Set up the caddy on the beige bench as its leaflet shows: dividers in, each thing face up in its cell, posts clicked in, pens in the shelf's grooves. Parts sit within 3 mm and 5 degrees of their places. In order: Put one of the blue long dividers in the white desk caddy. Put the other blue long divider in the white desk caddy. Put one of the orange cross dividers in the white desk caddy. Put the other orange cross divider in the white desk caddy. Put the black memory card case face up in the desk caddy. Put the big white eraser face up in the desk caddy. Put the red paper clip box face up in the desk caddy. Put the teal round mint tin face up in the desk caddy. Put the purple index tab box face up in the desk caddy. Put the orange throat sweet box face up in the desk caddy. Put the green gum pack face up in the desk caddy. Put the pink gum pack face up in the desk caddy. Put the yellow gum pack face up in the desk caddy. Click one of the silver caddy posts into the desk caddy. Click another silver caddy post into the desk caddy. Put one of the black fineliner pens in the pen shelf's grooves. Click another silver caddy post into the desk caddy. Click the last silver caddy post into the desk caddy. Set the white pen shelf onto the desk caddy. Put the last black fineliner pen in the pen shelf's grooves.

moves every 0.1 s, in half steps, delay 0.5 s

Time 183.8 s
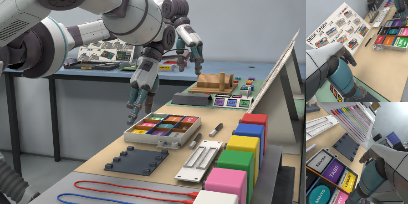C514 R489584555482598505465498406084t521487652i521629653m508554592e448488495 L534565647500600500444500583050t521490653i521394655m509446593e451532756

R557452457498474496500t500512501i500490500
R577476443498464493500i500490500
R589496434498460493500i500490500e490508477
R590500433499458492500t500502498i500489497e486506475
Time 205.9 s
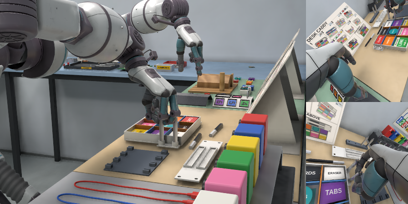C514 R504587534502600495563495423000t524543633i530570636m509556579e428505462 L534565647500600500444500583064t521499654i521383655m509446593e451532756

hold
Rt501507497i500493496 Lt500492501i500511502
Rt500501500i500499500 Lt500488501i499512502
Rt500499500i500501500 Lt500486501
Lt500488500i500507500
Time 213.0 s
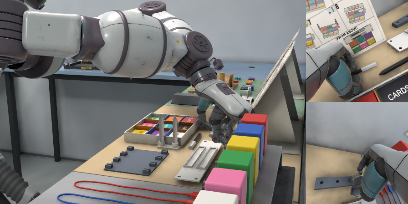C514 R546588486502600498564497423011t524536633i526580635m509554592e425515457 L548604572493599487408499539008t524462633i526421635m508446593e501519698

Rt500502500i500496500 L499506502t500498501i500504501
Rt500502500i500496500 Li500504501
Rt500503500i501496500 Lt500497500i500505500
Rt500504500i501496500 Lt500501500i500501500
Rt500500499i500499500 Lt501498498i501502498m500500497
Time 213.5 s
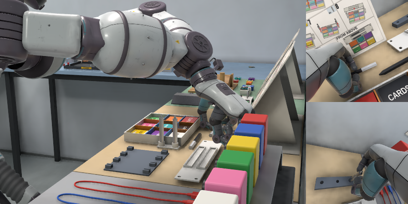C514 R546588486502600498564497423005t524539633i527576635m509554592e425515457 L549604572493599487408499539002t524458633i527426635m508446593e501519698

Rt500502498i500498498m500500499 Lm500500496
Rt501505497i501495497m500500496 Lt501497499i501503499
Rt501507497i501494497 Li500503500m500500496
R500494500m500500496 L500498500
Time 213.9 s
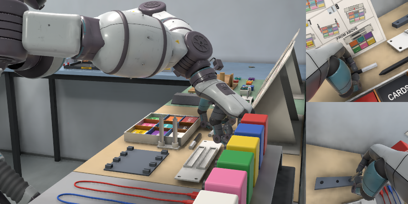C514 R546588486502600498564497423001t524541633i527572635m509554592e425515457 L548604572494599487408499539000t524456633i527429636m508446593e501519698

R500484500t501507498i501494498m500500496 L500486500
R500472500m500500496 L497468510500502500500e491492516
R500462500m500500496 L492448527501506498500t500497499i500503499m500500499
R498460516500498500500i501493497m500500496 L488440553503512500500t500496499m500500498
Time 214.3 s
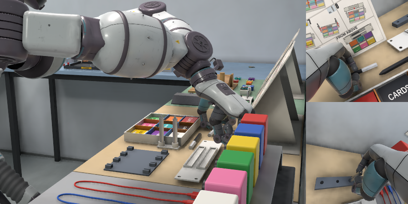C514 R546588486502600498564497423000t524542632i527571634m509554590e425515457 L548604572493599487408499539000t524456632i528429634m508446589e501519698

R495466546500494500500e506476512 L481442578504518498500i501504498m500500497
R491478578500490500500m500500496 L478446596504520498500t500495499i501505498m500500497
R492486601500486500500 L479448602504522498500t500495498i501506497m500500497e437502595
R490494610500484500500 L479448602506522499500t500494498m500499497e435508591
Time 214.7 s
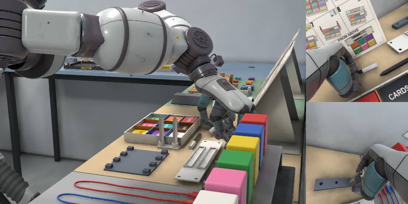C514 R546584486502600498564497423000t524543633i527571635m509554585e424514457 L548600573493599488408499539000t525456632i527430635m509446587e500518699

R492498611500484500500m500502498 L477448600506524499500t500493497i501507496m500499497e431516589
R490498610502484501500 L477446600506524499500t501493497i502508496e429520585
R489498612502484501500 L477446600506522499500m500499498
R489496612502484501500e535490536 L479448602506522499500t501493497
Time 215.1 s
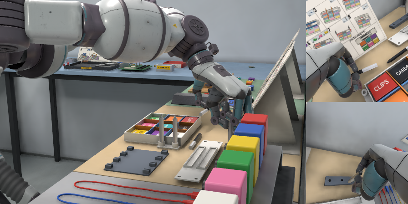C514 R545578496502600498567497426000t524543633i527571635m509554581e425510458 L545589589494599491413500550000t524455633i527430636m509446584e491514714

R491498613500484500500e539490541 L479448602504522498500
R491498613500484500500e541486548 L478448603504522498500
R489498612499484502500e540490547 L476446602504522498500
R490496610502484501500e539490549 L477454598504522498500
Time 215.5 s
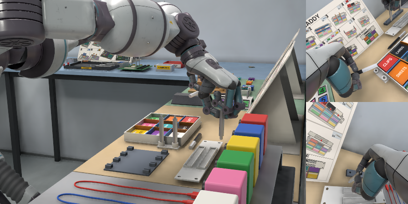C514 R543577522503600498576497435000t524543633i527571635m509556578e433507465 L540577612496600495424500565000t524455633i528431636m509445580e474518736

R490498610502484501500e541492553 L480466590504522498500
R490498610502484501500e539492554 L487488568504516501500
R489498612502484501500e540494557 L494514538504508501500
R492498611500484500500e539494559 L498526513
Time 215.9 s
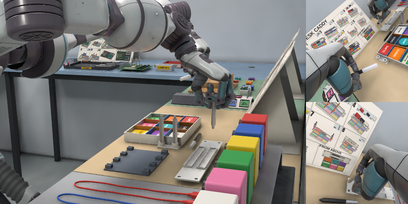C514 R541577542503600498582496443000t524543633i527571635m509556578e439506472 L536568630498600498433500574000t525455633i528431636m509444580e463523747

R492498611501484498500e539498561 L502518501t500495497i500505497m500500499
R490504604501486498500e536500559 Lt500497498i500503498
R489514592502486501500e532506554 L500500500m500501500
R494524565502490501500e524510538
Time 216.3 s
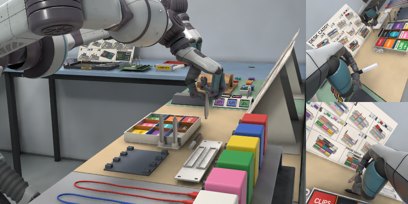C514 R539576564502600498588497452000t524543633i527571635m509556578e447503482 L533562646500600500443500582000t525455633i528431636m509444580e452531755

R498532533 Lm500500501
R500528510
hold
hold
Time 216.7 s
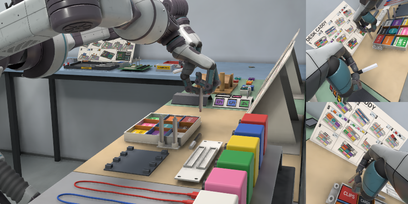C514 R537577586503600499592497462000t524543633i527571635m509556578e455503495 L533565647499600501443499582000t524455633i527431635m509444579e451532756

hold
hold
R497506498498500496500
R492512497498500493500
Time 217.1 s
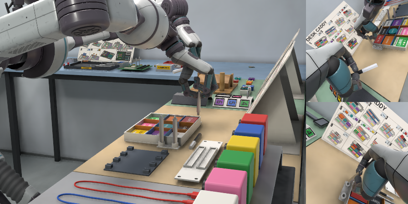C514 R537582592502600499594498465000t524543633i527571635m509556578e459505500 L533565647499600501443499582000t524455633i528431635m509444580e451532756

R494514498
R498512499500500497500
R500514500
R500514500
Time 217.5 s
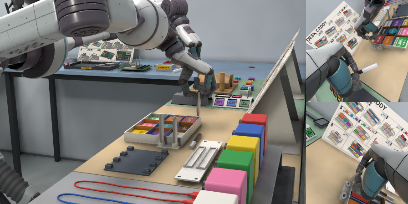C514 R537582593503600499594497465000t524543633i527571635m509556578e459506500 L533565647499600501443499582000t524455633i528431635m509444580e451532756

hold
hold
hold
Rt502508497i502492496
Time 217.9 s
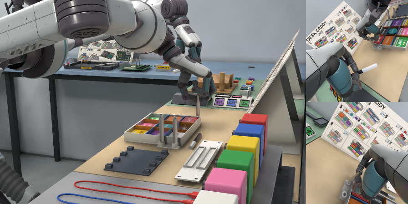C514 R536585592506600498593494465000t524543633i527571635m509556578e459507500 L533565647499600501443499582000t524455633i528431635m509444580e451532756

R500502500t502511495i502489494m500500501
R500504500t502512495i502488494
Rt502513495i502487493
R500508500
R500514500
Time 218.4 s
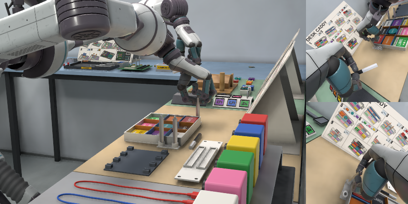C514 R536586592506600498593494465000t524543633i527571635m509556578e459508500 L533565647499600501443499582000t524455633i528431635m509444580e451532756

R500518500e504504505
R500524500
hold
hold
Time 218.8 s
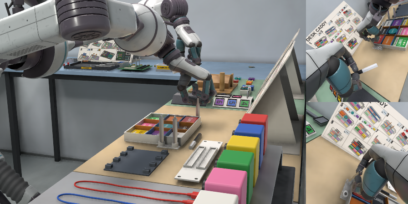C514 R536587592506600498593494465000t524543633i527570635m509556579e459508500 L533565647499600501443499582000t524455633i528431635m509444580e451532756

hold
R500512500
R500504500
R500496500
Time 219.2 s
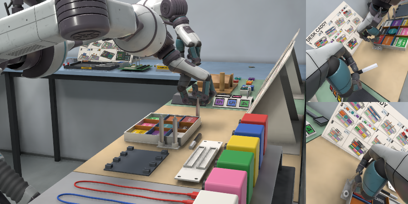C514 R536588592506600498593493465000t524543632i527570635m509556579e460508500 L533565647500600501443499582000t524455633i528431635m509444580e451532756

R500490500
R500490500
hold
hold
Rt501507497i501493497
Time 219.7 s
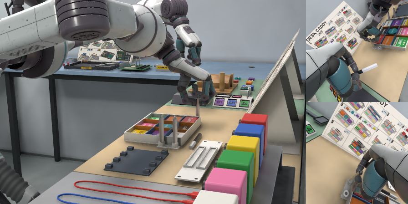C514 R536588592506600498593494465000t524544633i527571635m509556579e459508500 L533565647499600501443499582000t524455633i528431635m509444580e451532756

Rt500500499i500499500
Rt500499500i500501500
hold
Rt500500499i500501499
Rt500499499i500501499
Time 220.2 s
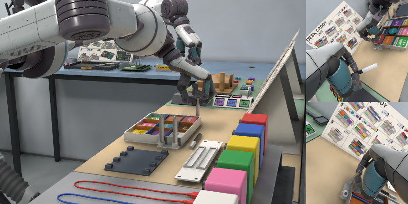C514 R536587592506600498593494465000t524543634i527571636m509556579e459508500 L533565647499600501443499582000t524455633i528431635m509444580e451532756

Rt500495500i499505499m500500501
Rt501491500i499510499m500499506
Rt501493500m500500507
Rt500498500i499505500m500500507
Rt500501500m500500507
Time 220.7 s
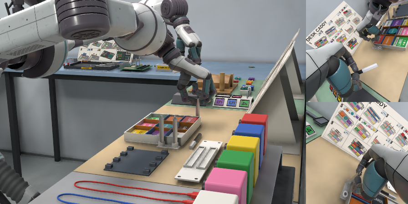C514 R536586592506600498593494465003t524541634i527573636m509556579e459507500 L533565647499600501443499582000t524455633i528431635m509444580e451532756

Ri500499500m500499506
R500492500m500499505
R500478500
R500454500e488468499
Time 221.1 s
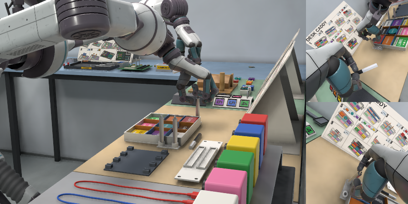C514 R536586592506600498593494465015t524534633i526582635m509556585e459507500 L533565647499600501443499582000t524455633i528431635m509444580e451532756

R500430497
R501418478500502500500
R502426447500506500500
R506450415499510502500e461478449
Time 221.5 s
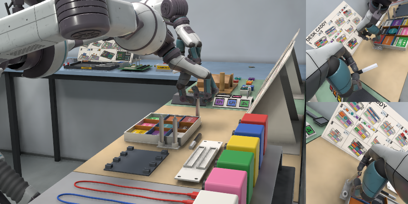C514 R536585592506600498593494465013t524535633i526582635m509555592e459507500 L533565647499600501443499582000t524455633i528431635m509444580e451532756

R506476395499514502500e457484441
R506494388500516503500e458498436
R506500388502516501500e456504435
R506500388500514500500e457510438
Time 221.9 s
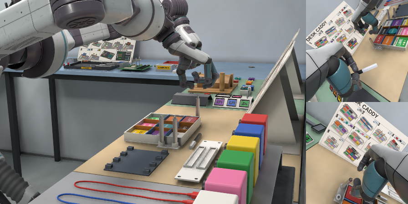C514 R536572590506600498593494464013t524535633i526581635m509555593e456501498 L533565647499600501443499582000t524455633i528431635m509444580e451532756

R506500388499514502500e456506442
R505500386499514502500e456508445
R506500388500514500500e457510448
R506500388500516500500e457512451
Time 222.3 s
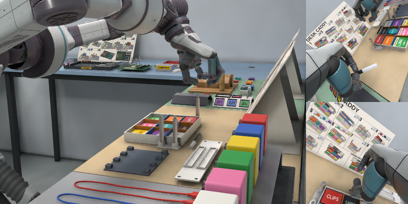C514 R537567569505600498589495455013t524535633i526581635m509555593e448498487 L533565647499600501443499582000t524455633i528431635m509444580e451532756

R508500386499516502500e457512453
R505500386499514502500e458512456
R505500386500514500500e460512460
R505500386500514500500e462512464
